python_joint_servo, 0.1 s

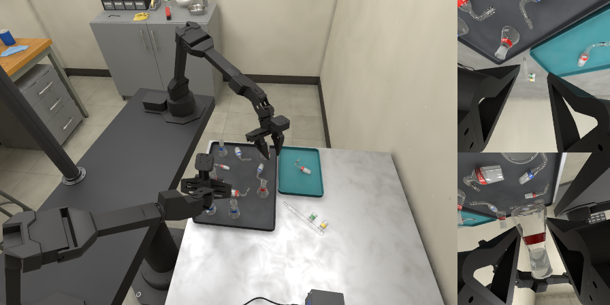R joints 48 30 90 73 39 -98, 352 45 130, -7 83 -55, -100 -8 0, 35. L joints 27 22 91 19 38 -30, 527 186 131, 36 -41 -84, 71 70 -4, 39. Camera 566 -437 819, -21 64 -74, 97 25 -5
right.servo_j([0.845, 0.523, 1.567, 1.269, 0.689, -1.710])
right.gripper.move(0.035)
left.servo_j([0.470, 0.377, 1.587, 0.334, 0.668, -0.519])
left.gripper.move(0.039)

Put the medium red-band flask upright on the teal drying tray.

right.gripper.move(0.030)
left.servo_j([0.527, 0.290, 1.664, 0.439, 0.696, -0.683])
left.gripper.move(0.040)
